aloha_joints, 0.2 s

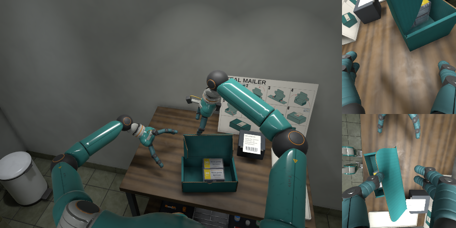R joints 114 36 -64 69 99 -90 52, 568 18 1070, 7 25 -97, 99 11 10, 59, tips 0 -38 146, 12 38 147, -12 38 146. L joints 64 60 -43 81 116 -63 3, 571 161 890, 11 -76 -64, -94 13 -31, 126, tips 0 86 139, 12 -85 140, -12 -85 139. Torso joints 443. Base. Camera -189 -107 1791, 72 23 -65, 26 -96 -6
[1.121, 1.044, -0.748, 1.413, 2.021, -1.093, 0.045, 1.00, 0.000, 0.086, 0.139, 0.012, -0.085, 0.140, -0.012, -0.085, 0.139, 1.981, 0.632, -1.118, 1.201, 1.728, -1.573, 0.915, 0.47, 0.000, -0.038, 0.146, 0.012, 0.038, 0.147, -0.012, 0.038, 0.146, 0.443, 0.000, 0.000, 0.000]

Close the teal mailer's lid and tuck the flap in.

[1.024, 1.118, -0.715, 1.552, 2.050, -0.981, 0.206, 1.00, 0.000, 0.091, 0.136, 0.012, -0.089, 0.137, -0.012, -0.089, 0.136, 1.979, 0.637, -1.107, 1.206, 1.740, -1.587, 0.857, 0.47, 0.000, -0.039, 0.145, 0.012, 0.038, 0.147, -0.012, 0.038, 0.147, 0.443, 0.000, 0.000, 0.000]
